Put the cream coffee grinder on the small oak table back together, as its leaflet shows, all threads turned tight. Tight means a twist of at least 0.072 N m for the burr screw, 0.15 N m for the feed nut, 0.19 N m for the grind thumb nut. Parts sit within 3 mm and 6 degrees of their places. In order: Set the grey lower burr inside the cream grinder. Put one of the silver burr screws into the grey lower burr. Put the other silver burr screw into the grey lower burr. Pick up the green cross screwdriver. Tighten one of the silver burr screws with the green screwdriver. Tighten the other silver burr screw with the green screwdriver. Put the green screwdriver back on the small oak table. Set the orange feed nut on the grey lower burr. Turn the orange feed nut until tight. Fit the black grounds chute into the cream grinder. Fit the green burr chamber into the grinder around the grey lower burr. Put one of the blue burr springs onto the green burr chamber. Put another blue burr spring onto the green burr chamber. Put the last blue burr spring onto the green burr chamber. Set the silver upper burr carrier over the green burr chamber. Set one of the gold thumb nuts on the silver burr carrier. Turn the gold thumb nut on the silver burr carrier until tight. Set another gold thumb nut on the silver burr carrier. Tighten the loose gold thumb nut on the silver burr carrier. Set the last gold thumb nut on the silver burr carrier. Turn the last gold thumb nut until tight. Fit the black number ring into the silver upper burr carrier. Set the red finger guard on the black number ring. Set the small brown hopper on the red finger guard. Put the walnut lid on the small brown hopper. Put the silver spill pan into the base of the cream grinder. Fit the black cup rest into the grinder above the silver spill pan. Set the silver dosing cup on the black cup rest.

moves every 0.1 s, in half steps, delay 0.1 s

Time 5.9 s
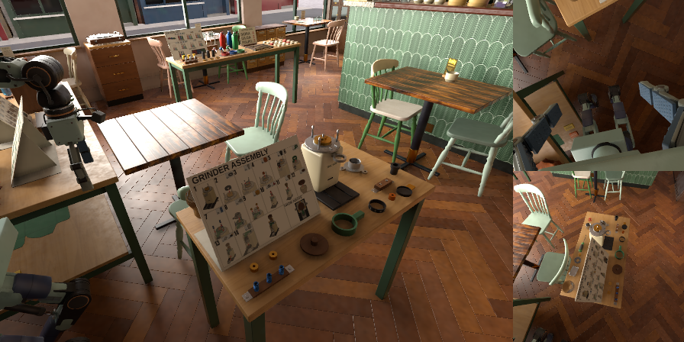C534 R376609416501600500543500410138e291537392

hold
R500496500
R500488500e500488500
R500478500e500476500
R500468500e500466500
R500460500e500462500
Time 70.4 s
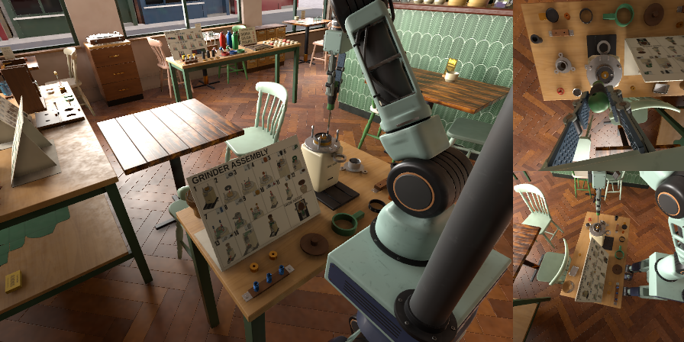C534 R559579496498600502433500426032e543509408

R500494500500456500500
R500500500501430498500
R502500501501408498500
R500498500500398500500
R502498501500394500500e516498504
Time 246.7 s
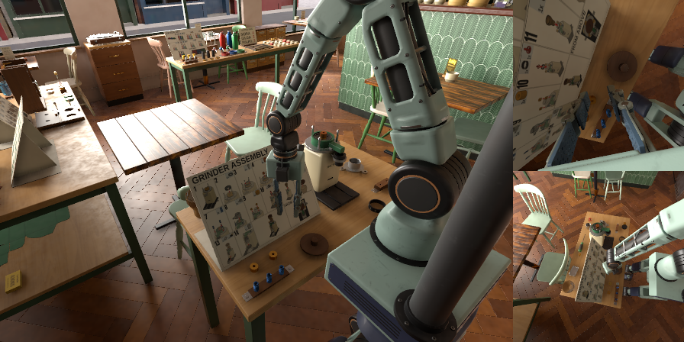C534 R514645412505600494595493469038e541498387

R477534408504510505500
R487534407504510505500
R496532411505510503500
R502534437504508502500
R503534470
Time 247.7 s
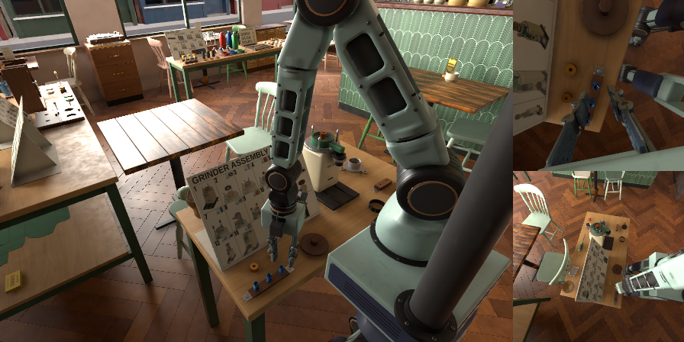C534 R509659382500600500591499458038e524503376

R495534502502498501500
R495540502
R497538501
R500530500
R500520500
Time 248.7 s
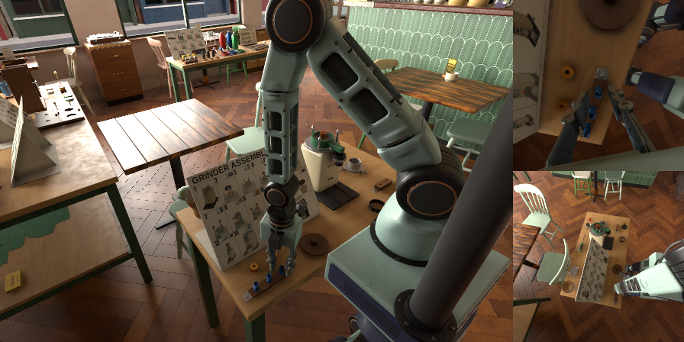C534 R508670383500600500591500459037e514512380

hold
hold
hold
hold
hold
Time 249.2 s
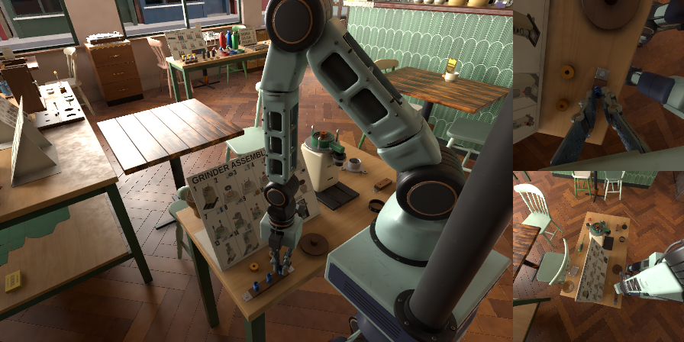C534 R508670383500600500591500459013e514513380

hold
R500480500
R501460503
R506450514
R513448530
R522448553
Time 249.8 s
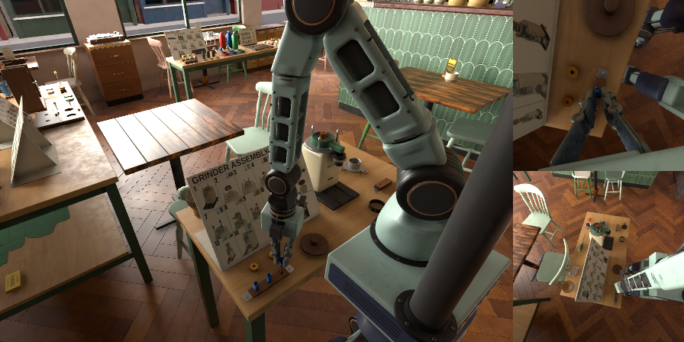C534 R509661385500600500591500459013e521506378

R532450572
R533450582
R533452582e573474521
R536452581e568478514
R535452583e557482504
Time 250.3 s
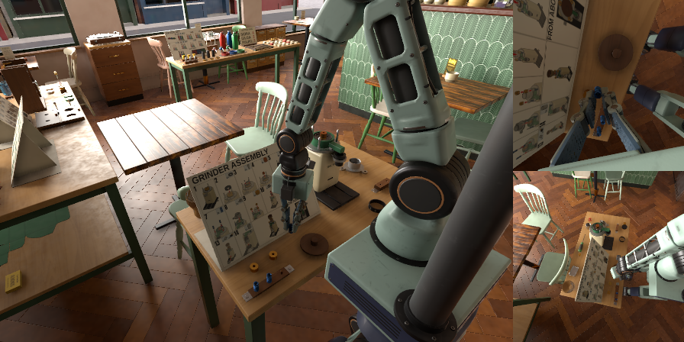C534 R517647405500600500591500459013e541497383

R533450582e547486501
R533450582e539490499
R533452582e530494498
R535452583
R535452583
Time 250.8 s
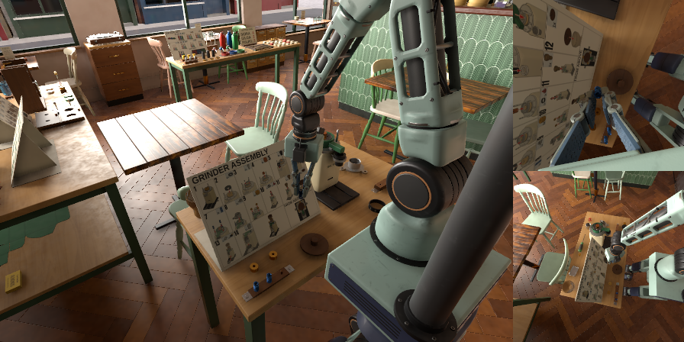C534 R527633428500600500591500459013e555493384

R535452583500500500500
R533452582
R534452580
R536452581
R535450583
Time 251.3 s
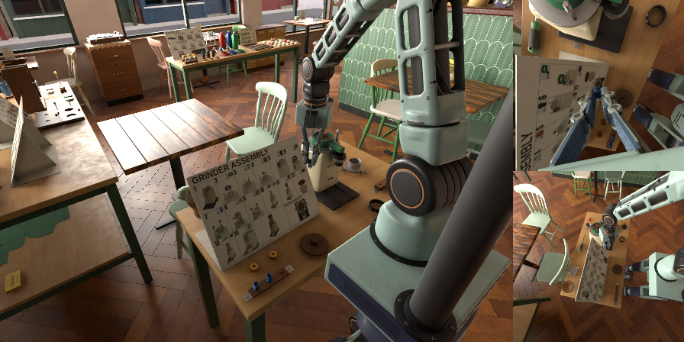C534 R536619451500600500591500459013e560493387

R533452582
R535452583
R535454583
R532460576
R522488553
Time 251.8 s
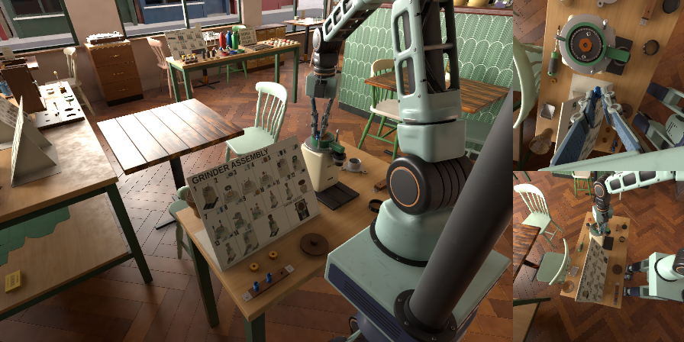C534 R546606474500600500591500459013e562496396

R511516526
R503518511
hold
hold
hold
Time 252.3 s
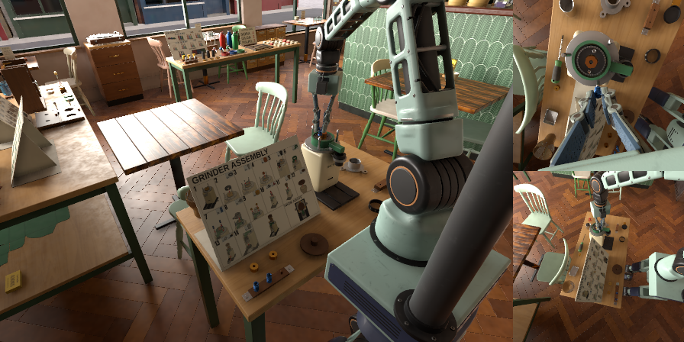C534 R548607479500600500591500459013e562499401

hold
R500504500
R501508498
R501510498501500498500
R500510500
R498512499
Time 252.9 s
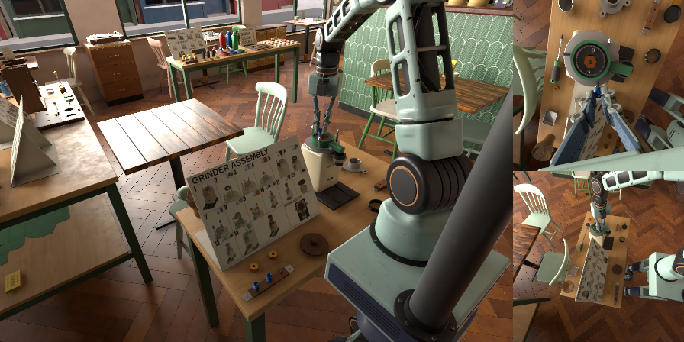C534 R548609479500600500591500459013e561500401

R500512500
R500512500
R500512500
R500512500
R500510500
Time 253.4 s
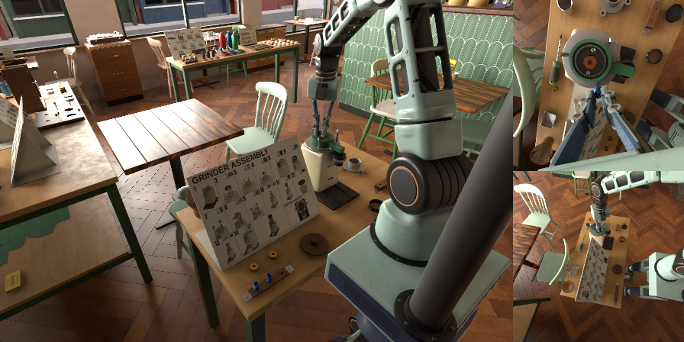C534 R548612479501600501591500459013e561500403

R500510500
R500510500
R500512500
R500512500
R500510500
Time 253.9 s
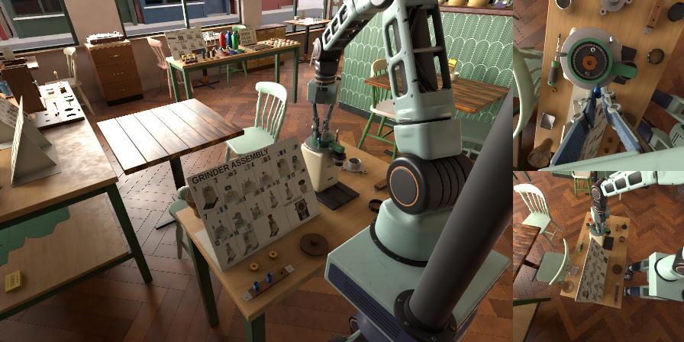C534 R548615479501600501591500459013e561501404

R500510500
R500512500
R500512500
R500510500
R500510500
